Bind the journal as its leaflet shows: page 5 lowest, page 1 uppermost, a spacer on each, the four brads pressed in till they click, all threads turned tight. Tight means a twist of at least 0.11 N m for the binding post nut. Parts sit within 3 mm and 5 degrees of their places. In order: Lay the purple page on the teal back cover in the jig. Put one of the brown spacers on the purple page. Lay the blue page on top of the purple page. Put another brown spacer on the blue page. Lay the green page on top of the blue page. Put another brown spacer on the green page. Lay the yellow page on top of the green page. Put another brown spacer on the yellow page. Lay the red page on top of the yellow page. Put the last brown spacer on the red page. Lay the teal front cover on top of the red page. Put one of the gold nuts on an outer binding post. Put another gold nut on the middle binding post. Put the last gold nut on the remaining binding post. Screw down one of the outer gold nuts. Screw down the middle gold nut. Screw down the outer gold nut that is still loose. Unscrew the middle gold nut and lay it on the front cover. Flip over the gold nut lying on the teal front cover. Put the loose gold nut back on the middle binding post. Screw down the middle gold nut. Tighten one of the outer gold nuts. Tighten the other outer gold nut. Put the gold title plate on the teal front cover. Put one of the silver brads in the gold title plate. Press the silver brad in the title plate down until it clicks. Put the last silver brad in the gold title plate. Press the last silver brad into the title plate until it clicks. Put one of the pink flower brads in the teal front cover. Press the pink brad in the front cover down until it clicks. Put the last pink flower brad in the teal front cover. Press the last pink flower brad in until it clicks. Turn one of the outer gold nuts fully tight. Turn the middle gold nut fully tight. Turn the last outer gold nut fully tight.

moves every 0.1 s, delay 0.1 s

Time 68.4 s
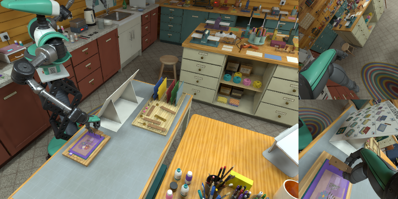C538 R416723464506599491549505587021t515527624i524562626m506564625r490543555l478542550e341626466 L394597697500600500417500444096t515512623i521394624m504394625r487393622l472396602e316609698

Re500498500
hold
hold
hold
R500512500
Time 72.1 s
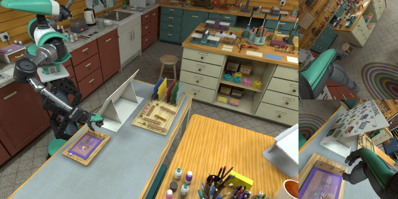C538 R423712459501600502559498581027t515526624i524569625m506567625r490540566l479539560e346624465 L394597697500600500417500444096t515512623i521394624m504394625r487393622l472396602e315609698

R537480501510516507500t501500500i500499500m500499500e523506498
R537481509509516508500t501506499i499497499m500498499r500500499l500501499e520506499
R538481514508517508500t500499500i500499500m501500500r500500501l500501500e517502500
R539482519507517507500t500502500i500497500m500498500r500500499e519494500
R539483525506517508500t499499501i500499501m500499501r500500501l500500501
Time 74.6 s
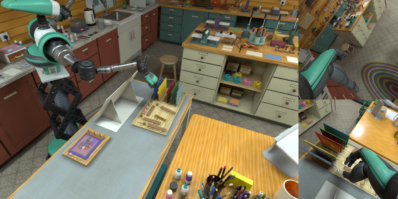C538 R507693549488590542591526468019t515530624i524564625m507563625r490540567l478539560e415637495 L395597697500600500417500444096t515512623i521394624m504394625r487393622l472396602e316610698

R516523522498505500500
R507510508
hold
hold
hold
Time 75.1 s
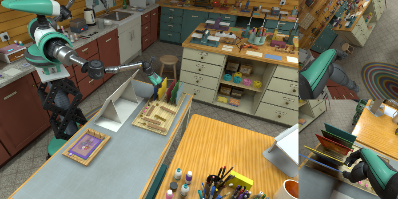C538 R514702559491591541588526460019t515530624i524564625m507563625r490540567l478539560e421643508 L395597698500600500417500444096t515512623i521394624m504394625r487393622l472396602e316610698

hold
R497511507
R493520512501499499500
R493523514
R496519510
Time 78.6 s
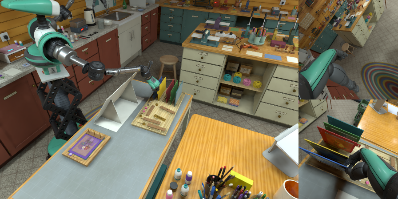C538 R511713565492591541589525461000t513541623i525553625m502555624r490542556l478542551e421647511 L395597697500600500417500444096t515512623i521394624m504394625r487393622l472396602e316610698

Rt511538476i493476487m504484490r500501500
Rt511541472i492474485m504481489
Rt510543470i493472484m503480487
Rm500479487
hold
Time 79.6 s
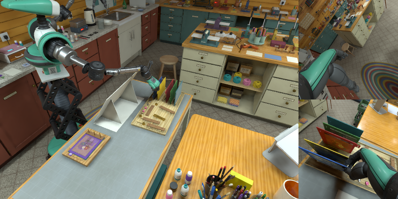C538 R511713565492591541589525461000t516541623i524552625m505554624r490543556l478542551e421647511 L395597697500600500417500444096t515512623i521394624m504394625r487393622l472396602e316610698

R499488500
R499473500
R500457500
R499451500t507538475i493473484m500485490
R500447500t505531481i493474485m500487492
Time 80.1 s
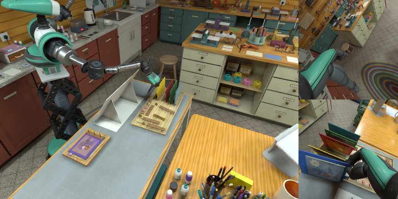C538 R511701565492591541589525461000t517544622i524554626m505552623r490543556l478542551e421644508 L395597697500600500417500444096t515512623i521394624m504394625r487393622l472396602e316610698

R500447500t505531482
R500447500i493473485
R500447500t506535477i492471483m501485490
R500447500t507539473i492469481m500483489
R500451500e506481505
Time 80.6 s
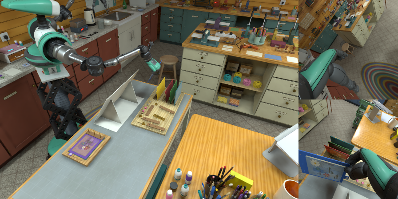C538 R511677565492591541589525461000t516544622i524554626m504552623r490543556l478542551e422636506 L395597697500600500417500444096t515512623i521394624m504394625r487393622l472396602e316610698

R500468500t507538473e504487504
Ri492469480
hold
R500502500
Rt505538474
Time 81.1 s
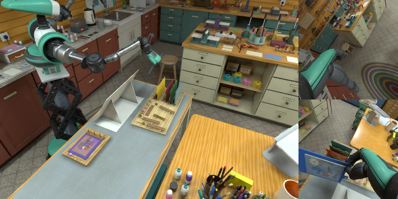C538 R511663565492591541589525461000t517544622i524554626m506552623r490543556l478542551e423632508 L395597697500600500417500444096t515512623i521394624m504394625r487393622l472396602e316610698

B499499499
B498495496
B496490491
B493484486
Rt504537474i492468480 B490478480
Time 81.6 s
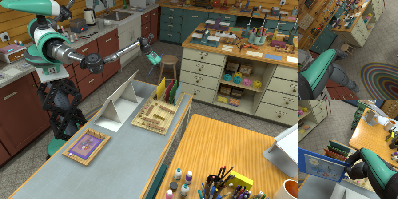C538 R511663560493591541588525460000t517544622i524554626m506552623r490543556l478542551e422632505 L397598695500600500416500446096t515512623i521394624m504394625r487393622l472396602e317610696

B488472476
B486467471
B484464468
B482460464
B480457462
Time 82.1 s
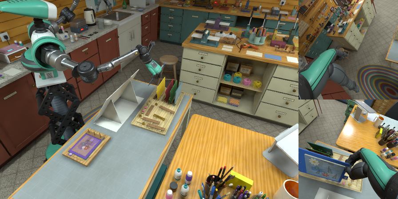C538 R511663525497591542584525452000t517544622i524554626m506552623r490543556l478542551e418632481 L410597670499600500411499454096t515512623i521394624m504394625r487393622l472396602e330610680

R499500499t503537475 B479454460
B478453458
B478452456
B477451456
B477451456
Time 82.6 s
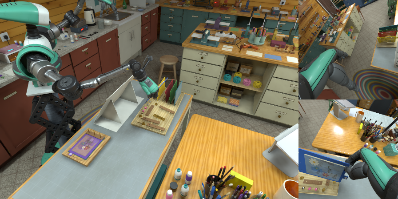C538 R505663472503591542576525440000t517544622i524554626m506552623r490543556l478542551e406632443 L425597630499600500406500467096t515512623i521394624m504394625r487393622l472396602e347610653

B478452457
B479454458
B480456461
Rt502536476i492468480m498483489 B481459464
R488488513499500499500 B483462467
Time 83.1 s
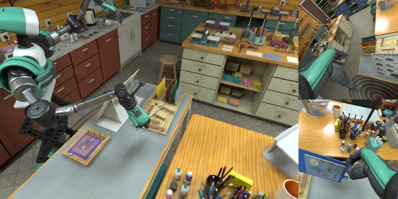C538 R494666418508591542566527430000t517544622i524554626m506552623r490543556l478542551e388632405 L439598585498600502402499481096t515512623i521394624m504394625r487393622l472396602e359610624

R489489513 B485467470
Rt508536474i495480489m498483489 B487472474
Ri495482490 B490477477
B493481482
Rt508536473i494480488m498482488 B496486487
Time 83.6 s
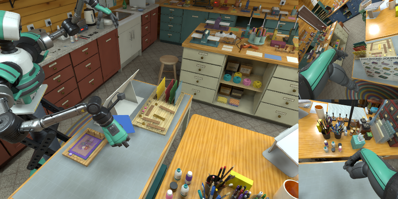C538 R475662389513590540560525424000t515550620i523546623m506550622r490543556l478542551e374632383 L434596561501600501400501490096t515512623i521394624m504394625r487393622l472396602e365610603

B499493494
hold
R503501505t507534476i494481489m499483490r500501499l500501499
R501500503t505528481i496485492m498487492r500501498l500501498 L501502504 B500500500
Rt503521487i498489495m499491496r500501498
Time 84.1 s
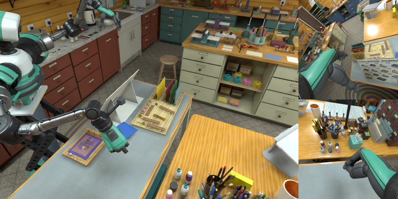C538 R475663385513591540559525423000t515550620i523546623m506550622r490543556l478542550e372632380 L438598558500600500400500492096t515512623i521394624m504394625r487393622l472396602e368610598

Rt502514491i499492497m498494498r500501498l500501498
R502502500t501507495i503496499m499498500r500501498
Rt502498499i506501501m501502502
Rt499491502i502505502m501506504r499501499l500500501
Rr500499503l501498503
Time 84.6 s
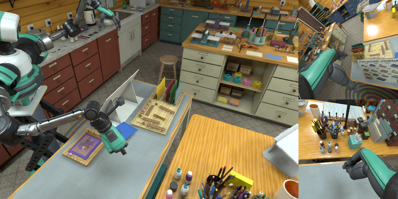C538 R475663384513591540558525423000t514549619i525546624m504550623r490544553l477543548e372632380 L438597557500600500400500492096t515512623i521394624m504394625r487393622l472396602e368610598

Rr500499504l501498504
Rm501500500r500498505l501498504
Rt501500501i499500500m501499499r500499504l501499504
R501501501i499499500 L502502502
R501500502m501499499
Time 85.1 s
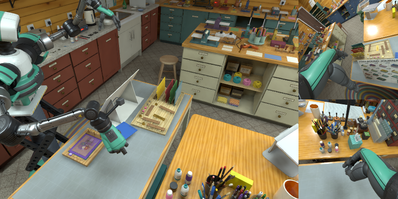C538 R475663385513591540558525423000t513541621i525550626m505555626r490542559l478541553e372632380 L438597557500600500400500492096t515512623i521394624m504394625r487393622l472396602e368610598

Rt501501501i499499500
R502501502
Rm500499500r500499501
R501503501t502505499i499497499m500497499l500499501
R492510505503498505500t504524488i496487494m499488493
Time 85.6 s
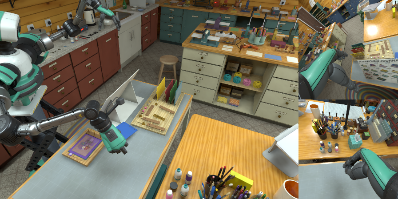C538 R475662385513591540558525423000t513542623i524550626m505554625r490541560l478541554e372632380 L438597557500600500400500492096t515512623i521394624m504394625r487393622l472396602e368611598

R482521509507495510500t507536479i494481489m499482488r500501498l500500499
R474528511510494514500t505527486i494486493m500487492r500501497l501501498
R471530511511493515500t502513493i497494497m501492496l501501498
R471530511512493515500t500504497i499497499m499496498r500501497l500501498
R471530512512493515500t498497500i500501501m498500501l500501498
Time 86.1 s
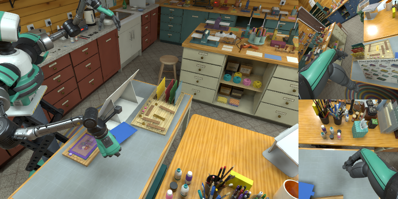C538 R463673389492585552558546433000t516551620i525546624m506551623r490542558l479541553e370634378 L438597557500600500400500492096t515512623i521394624m504394625r487393622l472396602e368611598

R470530512511493516500t498492502i501503501m500503502r499501498l500501498
R469530513511493516500i501503501m500503502r499500500l500500499
R468530513511493515500t498493502r500499502l500499502
R467530514511493515500t497493501i501503501r500499503
R466531514511494515500l501499503
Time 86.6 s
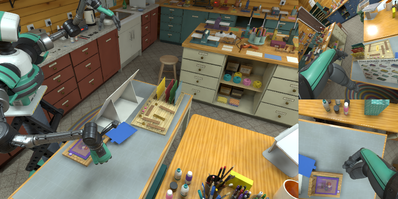C538 R445687395465569564550571450000t515549620i525548625m505552624r490542558l478541552e366638377 L438597558500600500400500492096t515512623i521394624m504394625r487393622l472396602e368611598

R465531514512494515500r500500502
R464532514512494515500i502503501m499503502
R464532516512494515500t497488502i501503501m500503502r500498506l500499505
R462532517511495516500t499493502i500502501m500498501r500498506l500499505
R461532517511495515500t501495502i499501500r500499505e489506496
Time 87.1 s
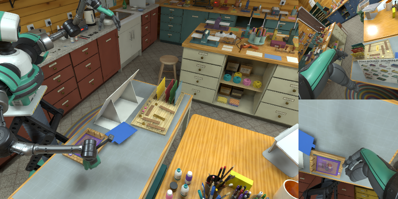C538 R426701402444543570532590471000t512539621i527552626m505555626r490540563l478539557e363643376 L438597557500600500400500492096t515512623i521394624m504394625r487393622l472396602e368611598

R459532517512496515500t502498502i499499500e489509497
R458532518512496515500t502499501m501498499e489511498
R457532519512497515500t501501501i499499500
R458530519512497514500
R471521514509498509500t501502501
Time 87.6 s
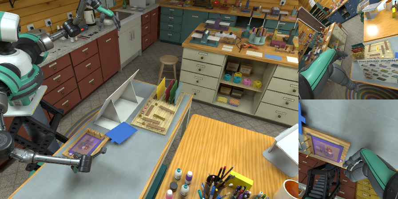C538 R404715410432512572508599492000t514536623i525551626m506551626r490540566l478539559e359649376 L438597557500600500400500492096t515512623i521394624m504394625r487393622l472396602e368611598

R487510507504499504500t501503501
Rt501504500i499499499
Rt501505500
Rt501504499i499498499m500497499
Rt503523489i496489495m499488493r500500498l501500499
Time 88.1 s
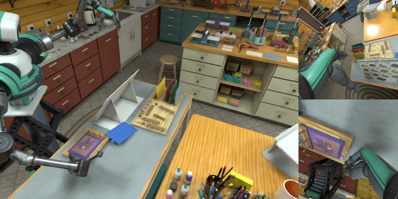C538 R398719412430503571503600498000t515540624i524550625m506551626r490540566l478539559e357652376 L438597557500600500400500492096t515512623i521394624m504394625r487393622l472396602e368611598

Rt505535480i494482491m498482488r500500497l501500497
R502501502t504526487i496486494m499487492r500500497
R503501502t503515493i498490496m500492496r500500497l501500497
Rt501506497i498495498m499497498r500500497
Rt499497500i499500500m499501501r500500497l500500498
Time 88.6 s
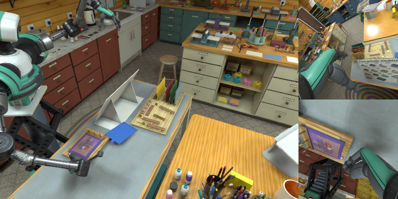C538 R398719412430504571503600498000t515546622i525549625m505547624r490540562l479539556e358652376 L438597557500600500400500492096t515512623i521394624m504394625r487393622l472396602e368611598

Rt500497500m501502501r500500497l500500498
Rt500498500r500501498l500501498
R504501503500499498500t500498500i500501500m500502500
R512500507501496491500t499492501i501507501m500509501r500500502l500500502
R520498510502494484500t499484501i501516501m500518501r500500504l500499502
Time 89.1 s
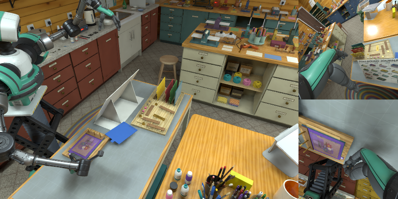C538 R399719412429505571505600498000t515541622i524551626m505550625r490541559l479540553e358652376 L438597557500600500400500492096t515512623i521394624m504394625r487393622l472396602e368611598

R524498511503493481500t500482501i502519500m501520501l500499505
R523499510503493481500i500514499r500500502
R522501510503492481500r500500502l500500504
R521501509503493481500t500499501i498502500m500501500r500500502
R520501509503493481500m500499499r500500502
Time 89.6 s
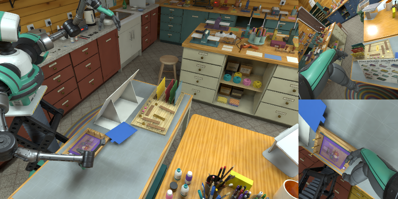C538 R410719417426525562536593506034t515522624i525571625m506571626r490540564l478539559e360652377 L438597557500600500400500492096t515512623i521394624m504394625r487393622l472396602e368611598

R519501509504493482500r500500502
R519502509503493482500
R518503509503494481500
R517502509503494481500
R516502508504494481500
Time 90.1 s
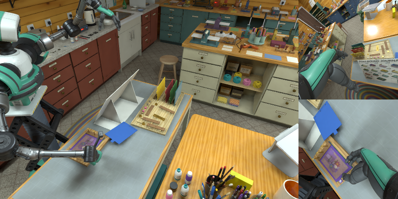C538 R419720421430545556563576518033t515523625i524571626m506570625r490540566l478539560e360652378 L438597558500600500400500492096t515512623i521394624m504394625r487393622l472396602e368611598

R516502508504494481500
R515503508503494481500
R514504508503494481500e491496494
R514503508503494481500
R513504508504494481500
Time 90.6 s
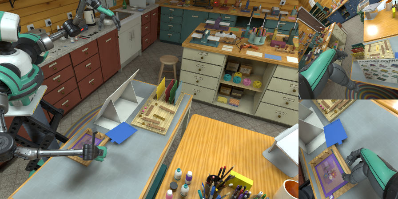C538 R426721424442562553581550530033t515523625i524571626m506570625r490540566l478539560e358653377 L438597557500600500400500492096t515512623i521394624m504394625r487393622l472396602e368611598

R512504508504494481500
R512504509504494481500
R512504508503495481500
R511504508503495481500
R510504508503495480500
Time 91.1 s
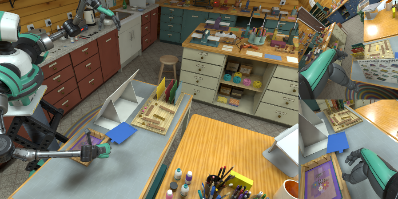C538 R433723427460575552589519541033t515523625i524571626m506570625r490540566l478539560e356654377 L438597557500600500400500492096t515512623i521394624m504394625r487393622l472396602e368610598

R510504509504494480500
R509505509503494481500
R509505509503495481500
R509505509503495481500
R508505510503495481500
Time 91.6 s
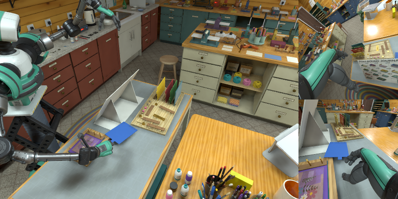C538 R438724431482582555586486549033t515523625i524571626m506570625r490540566l478539560e352659378 L438597557500600500400500492096t515512623i521394624m504394625r487393622l472396602e368610598

R508504510503494481500
R507505510503494480500e490516507
R508505510503495480500
R507505510503495481500
R507504511503495481500
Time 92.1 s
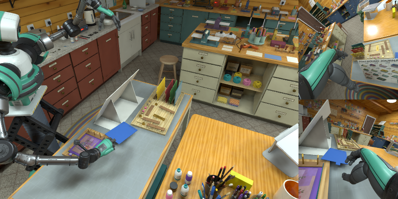C538 R442726435505581559571456554033t515523625i524571626m506570625r490540566l478539560e350667382 L438597557500600500400500492096t515512623i521394624m504394625r487393622l472396602e368611598

R506504511503495480500
R506505511502495480500
R506504511502495480500
R506504512502495480500
R505503512502495480500
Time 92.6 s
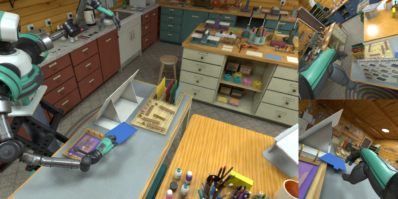C538 R446727440527572564547432556033t515523625i524571626m506570625r490540566l478539560e349678391 L438597557500600500400500492096t515512623i521394624m504394625r487393622l472396602e368610598

R504503511502496483500
R503502507501497491500
R502501503500499497500
hold
R501502501
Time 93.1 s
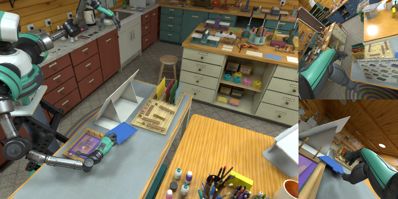C538 R447727443537564567531423557033t515523625i524571626m506570625r490540566l478539560e351682398 L438597558500600500400500492096t515512623i521394624m504394625r487393622l472396602e368610598

hold
R501502502
R503508505
R507515510
R509520513
R510519514500499501500 L502502502
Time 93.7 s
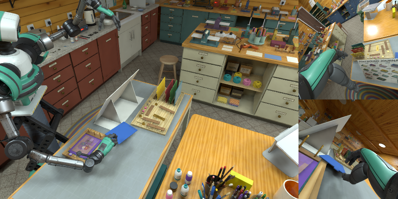C538 R448729445537564567531423557033t515523625i524571626m506570625r490540566l478539560e352683401 L438597557500600500400500492096t515512623i521394624m504394625r487393622l472396602e368611598

R509515514
R509508515
R509504515
R509502515e505498502
R509502514e504498501
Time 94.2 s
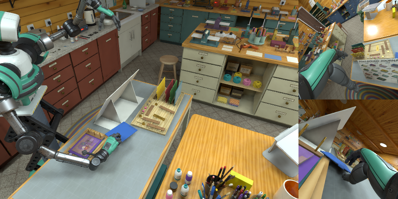C538 R452735451536564568531423557033t515523625i524571626m506570625r490540566l478539560e359684408 L438597558500600500400500492096t515512623i521394624m504394625r487393622l472396602e368611598

R508501514t500502500i500498500m500499500e503499502
R506499510501501500500t501506499i500496499m500498500l501500499
R504495505502501500500t500501500i500499500m500499501l501500500
R502494501503500500500
R501492501503500499500t500501500i500499500m500499500
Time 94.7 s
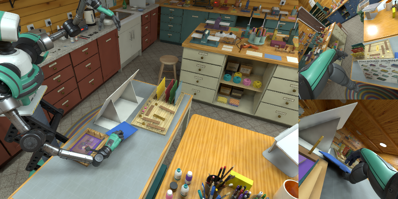C538 R455734457536564568531423556027t515526624i524568625m506569625r490540566l479539559e362684411 L438597558500600500400500492096t515512623i521394624m504394625r487393622l472396602e368610598

R502492500504501499500t500505499i500497499m500497499r500500499
R502491500505501500500t501514496i499493498m500494497r500500497l500500498
R502490501506501500500t502526491i498488496m500488495l500500497
R502491501506501500500t504531486i498485495m500485493r500500497
R502491502506501500500t504529485i498485495m499486494r500500497l500500497
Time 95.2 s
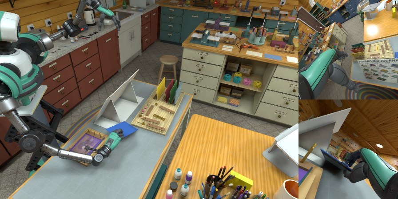C538 R456729457537558572531419549008t516538621i523561623m506562623r490540564l479539558e361684411 L438597558500600500400500492096t515512623i521394624m504394625r487393622l472396602e368611598

R503491502506501500500t505531481i498481492m499484492
R503491503506501500500r500500497l501501498
R503492503506501500500t505531480i497478490m499481491r500500497l501501498
R503495502t503526486i497482493m498484493l500501498
R502499501502500500500t501519491i496486495m498487495r499501497l500500498
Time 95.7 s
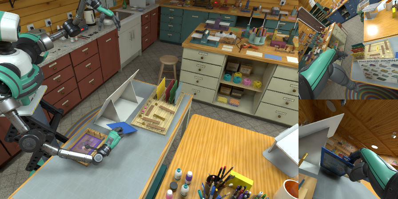C538 R456723457539550578532414540001t517544619i525560623m507559623r491540560l479540554e360685412 L438597558500600500400500492096t515512623i521394624m504394625r487393622l472396602e368610598

Rt501514495i494490497m499491496l500500498
Rt501506498i498494498m501494497l500501498
Rt501500501i499497499m501498499r500501498
Rt502508497i499492497m500494497r500502500
Rt504525487i498484493m499487493l500500501
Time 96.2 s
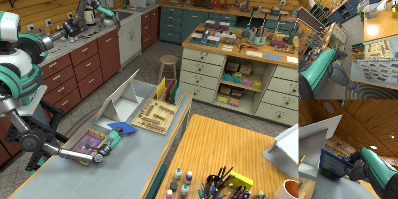C538 R457722457539548578532413538003t516541621i523559624m506559624r490541556l478541551e361685412 L438597558500600500400500492096t515512623i521394624m504394625r487393622l472396602e368610598

Rt506538474i497478489m499480488
hold
Rt507538474i497477489m500479489r500501499l500500499
hold
hold
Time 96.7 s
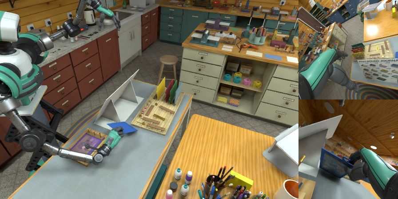C538 R457722457539548578531413538000t516543621i521558624m505558623r490543557l478541552e361685412 L438597558500600500400500492096t515512623i521394624m504394625r487393622l472396602e368610598

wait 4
R501502502
hold
hold
hold
R502491494
R504478486
R506465476
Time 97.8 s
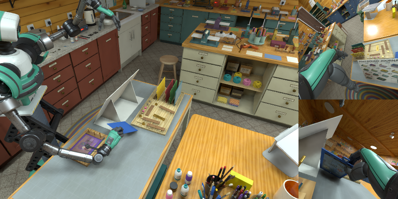C538 R457721457539548579531413538000t516542621i522558624m505557623r490543556l478541551e360685412 L438597558500600500400500492096t515512623i521394624m504394625r487393622l472396602e368611598

R506463473t505538475i497476488m500480488
R504474480
R502490492500500500500
hold
R502501502t504536476i495475487m500479487
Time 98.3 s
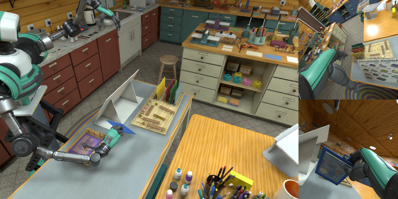C538 R458708447539549578532413538000t517543621i524559625m505557624r490543556l478541551e358682403 L438597557500600500400500492096t515512623i521394624m504394625r487393622l472396602e368610598

hold
hold
R501481492504502503500
R500461482507504506500
R499449474509505508500e476497479
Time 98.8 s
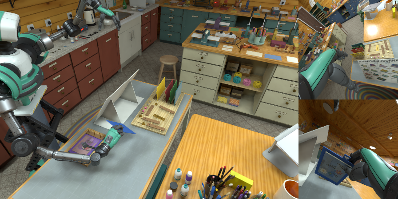C538 R459706446539548579533413536000t517543621i524559625m506557624r490543556l478541551e357682403 L438597558500600500400500492096t515512623i521394624m504394625r487393622l472396602e368611598

R498451472510505509500e478498483
R498453469511505511500e479495481
R497455468512505513500e479493480
R495459467513505515500e479490479
R493462467513504516500e479489480
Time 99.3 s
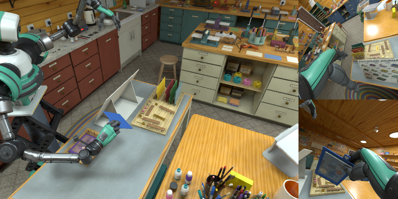C538 R457680431538541583550416518000t517543621i524559625m506557624r490543556l478541551e348680393 L438597558500600500400500492096t515512623i521394624m504394625r487393622l472396602e368611598

R491467469512503517500t503535477i495474486m499479486e479487480
R490471471511503518500e479484478
R489475473510502518500e478481478
R488477475509502518500e479483481
R487480477509501519500e479482482
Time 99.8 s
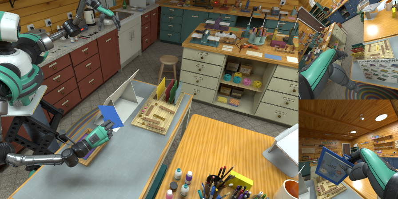C538 R453665416533535587572430501000t517543621i524558625m506557624r490543556l478541551e340672382 L438597557500600500400500492096t515512623i521394624m504394625r487393622l472396602e368611598

R486484479508501520500
R485486481507501520500
R484488483506501520500
R484491486506501520500
R483493488505502520500
